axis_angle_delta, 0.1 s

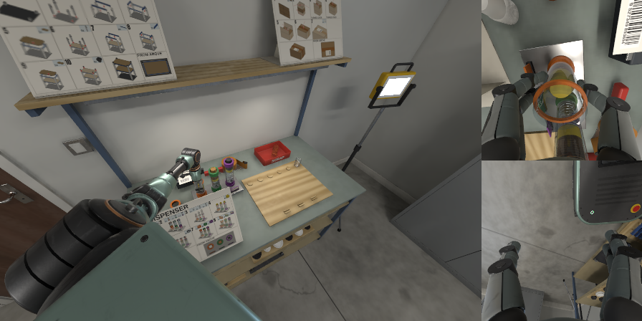R 74 -277 641, 14 -4 -99, 5 100 -4, 126, tips 0 -75 146, 12 74 147, -12 74 147. L 453 574 954, 0 0 -100, 63 78 0, 42, tips 0 29 145, 12 -29 146, -12 -30 146. Base. Head 35 43. Camera 119 49 1699, 60 42 -69, 57 -82 0

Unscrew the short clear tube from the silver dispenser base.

right position: 0.0 0.0 0.0; rotation: 0.57 -0.82 0.01 0.1; index: 0.0 0.0 0.0
left position: 0.0 0.0 0.0; rotation: 0.00 0.00 1.00 24.5; gripper: 2.7; thumb: 0.0 -2.4 -0.8; index: 0.0 1.9 -0.5; middle: 0.0 1.9 -0.5
base: 0.0 0.0 0.0
head: -0.1 0.0
